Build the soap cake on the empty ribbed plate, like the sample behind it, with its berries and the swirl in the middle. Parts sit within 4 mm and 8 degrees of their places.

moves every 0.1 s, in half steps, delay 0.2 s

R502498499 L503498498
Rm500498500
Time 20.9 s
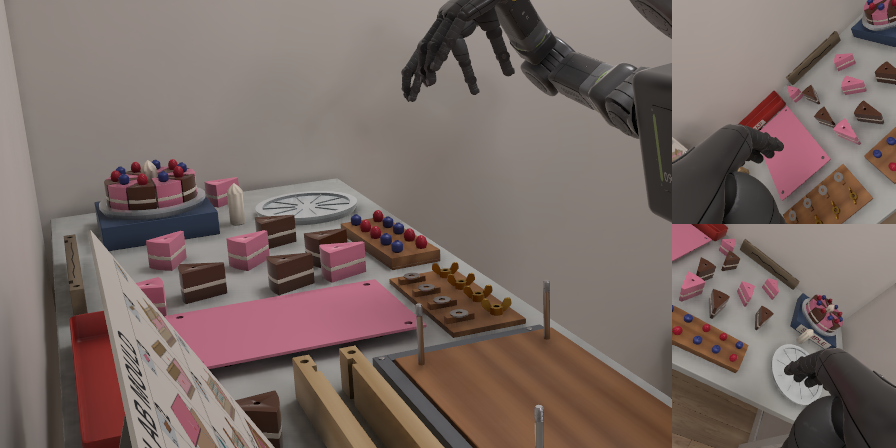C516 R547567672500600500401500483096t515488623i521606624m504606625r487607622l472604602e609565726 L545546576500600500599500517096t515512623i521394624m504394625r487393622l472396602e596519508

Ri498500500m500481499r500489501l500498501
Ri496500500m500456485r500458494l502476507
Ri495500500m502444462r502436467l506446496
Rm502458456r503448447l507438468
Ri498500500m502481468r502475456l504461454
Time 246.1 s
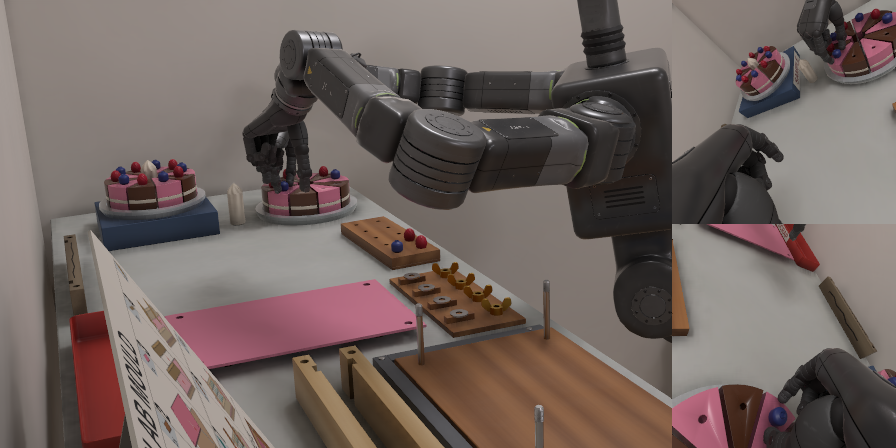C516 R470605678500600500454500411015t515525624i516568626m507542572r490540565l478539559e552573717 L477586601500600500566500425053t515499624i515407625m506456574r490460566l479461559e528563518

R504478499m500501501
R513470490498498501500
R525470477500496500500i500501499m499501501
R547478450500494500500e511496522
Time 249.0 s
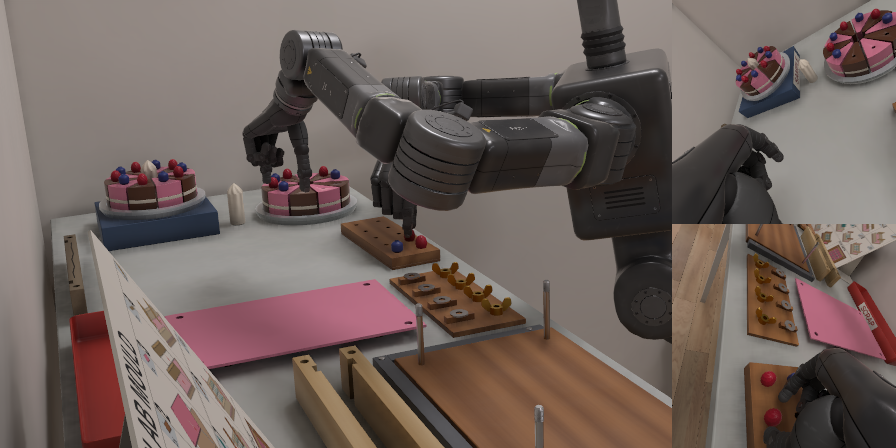C516 R525613617500600500478500402016t515525624i516569625m506544574r490540566l479539560e550577714 L477586601500600500566500425053t515499624i515407625m506456574r490460566l479461559e528563518

hold
hold
Rt500503500i500499500
Rt500505500i500497500
Ri499497500
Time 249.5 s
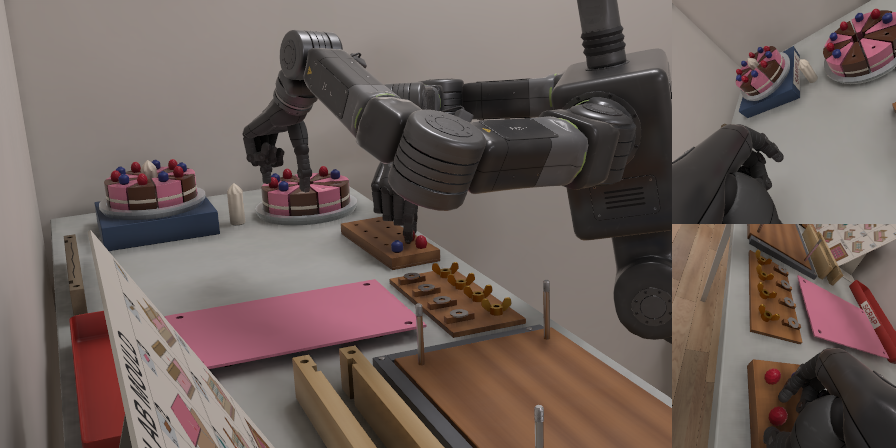C516 R525615617500600500478500402016t515525624i516569625m506544574r490540566l479539560e551578714 L477586601500600500566500425053t515499624i515407625m506456574r490460566l479461559e528563518

Rt499505500i499497500
Rt500504500i500497500
Rt500504500i500496500
Rt500504500i500496500
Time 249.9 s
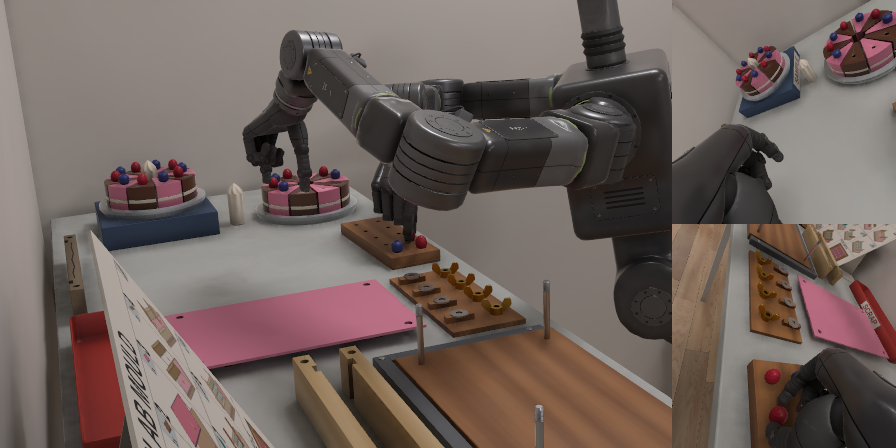C516 R525615617500600500478500402009t515531624i515566625m506543574r490540566l479539560e551578714 L477586601500600500566500425053t515499624i515407625m506456574r490460566l479461559e528563518

Rt500505500i500496500
Rt500501500i499500500
Rt500505498i500496499r500500499l500500499
Rt501509496i501492497m500500497r500500497l500500497
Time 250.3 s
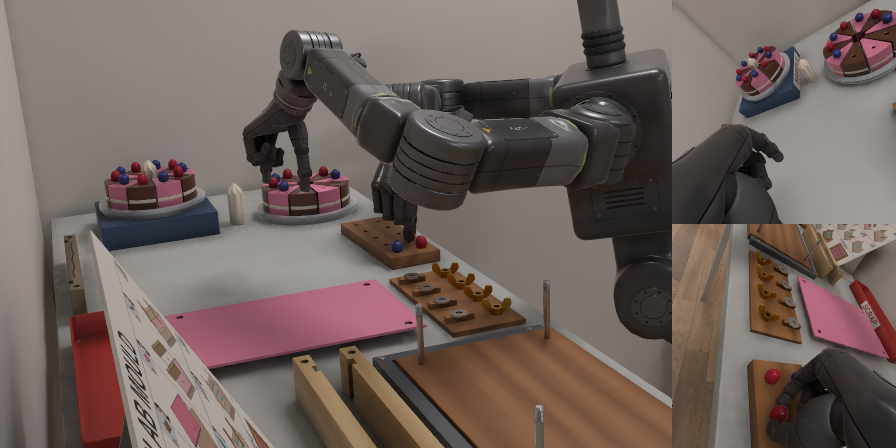C516 R525615617500600500478500402005t515534625i515563626m506543574r490540566l479539560e551578714 L477586601500600500566500425053t515499624i515407625m506456574r490460566l479461559e528563518

Rt501510496i502490497l501500497
Rt501510497i502490497m500500497r500500497
Rm500500497r500500497l501501497
Rt501511497m500500497
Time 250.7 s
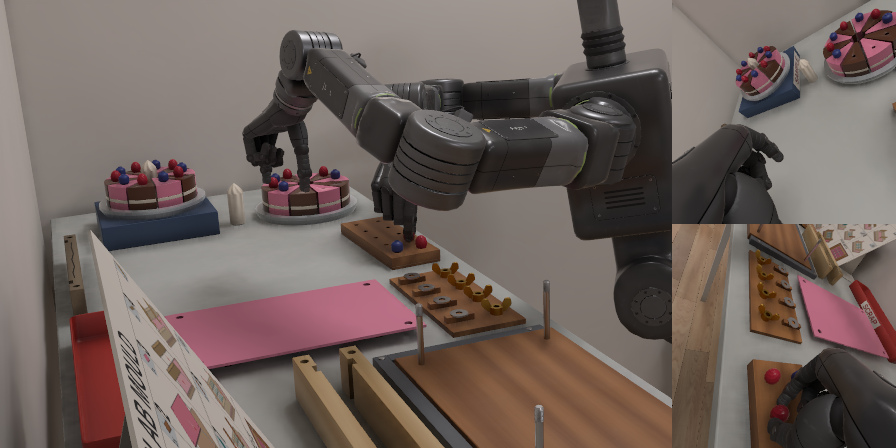C516 R525615617500600500478500402003t515535624i516562625m506544571r490540563l479539557e551578714 L477586601500600500566500425053t515499624i515407625m506456574r490460566l479461559e528563518

Ri501490497m500500497r500500497
Rm500500497r500500497l500500498
Rm500500497l500500498
R503492500m500500497r500501497l500500498
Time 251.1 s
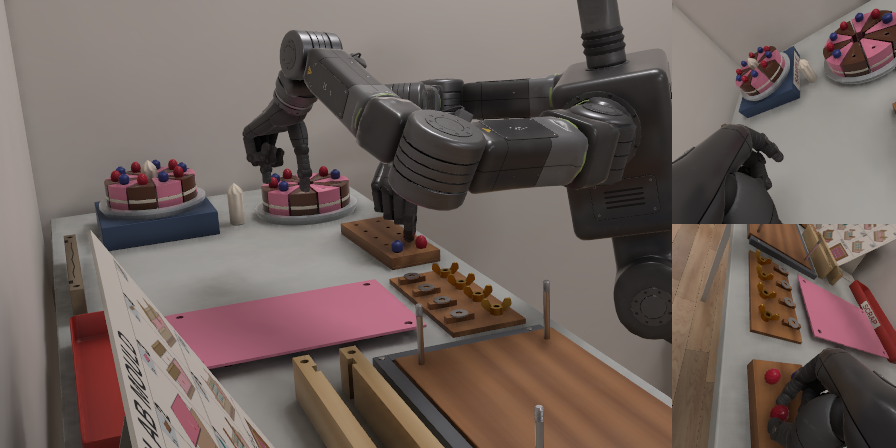C516 R525615617500600500478500402003t515535624i516562625m506544568r490540560l479540554e551578714 L477586601500600500566500425053t515499624i515407625m506456574r490460566l479461559e528563518

R501480502
R497456512m500501497l500501499
R488428531500504500500
R476418562500510500500r499501499l500501499
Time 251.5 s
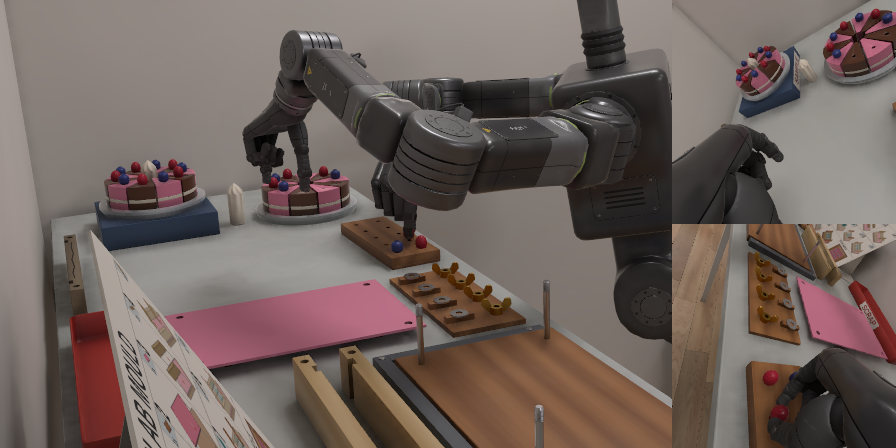C516 R525613617500600500478500402003t515535624i516562625m506544565r490541557l479540552e551578714 L477586601500600500566500425053t515499624i515407625m506456574r490460566l479461559e528563518

R464430596500514500500e533466555
R452454623500516500500e544482569
R446476635500518500500e550498570
R444492636500520500500e549510563
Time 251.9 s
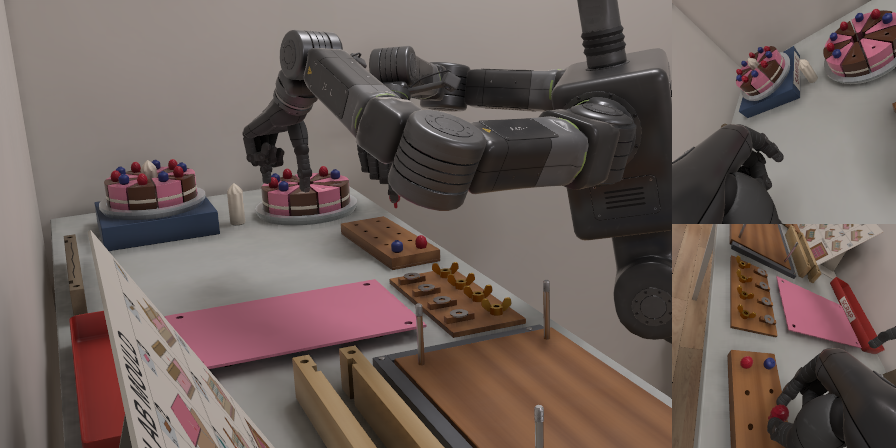C516 R519599630500600500472500404004t515535624i516562625m506545563r490542556l478541551e554571720 L477586601500600500566500425053t515499624i515407625m506456574r490460566l479461559e528563518

R444498636500520500500e546510555
R444498636500520500500e543510548
R444500636500520500500e540508540
R448496631500518500500
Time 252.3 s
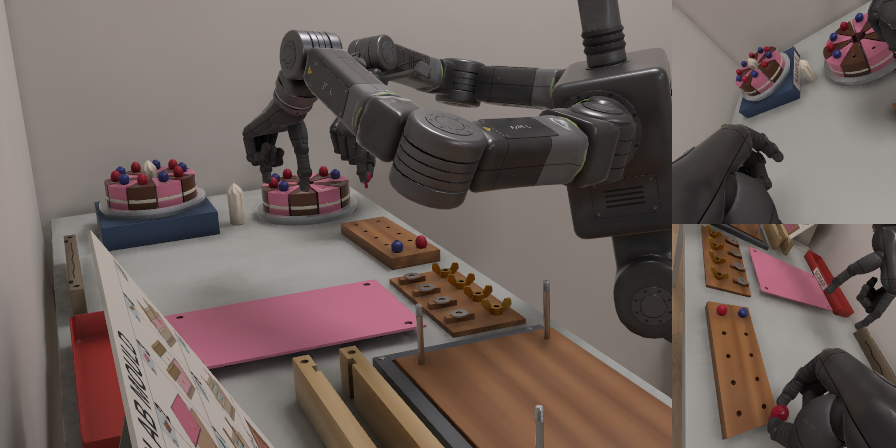C516 R508598656500600499460499408004t515535624i516562625m506545563r490542556l478541551e563572733 L477586601500600500566500425053t515499624i515407625m506456574r490460566l479461559e528563518

R452498623500518500500
R461498599503514500500
R476498565503510500500
R488498531
